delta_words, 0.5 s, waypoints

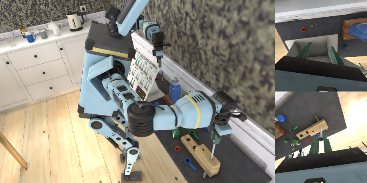R 264 698 526, 0 100 0, 15 0 -99, 16. L 86 720 1265, 0 100 0, 8 0 -100, 61. Base. Camera 941, -7 61 79, 99 11 0

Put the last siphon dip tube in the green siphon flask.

R left 2 up 102 away 47 tipaway 0 close 16 L right 0 B500500500
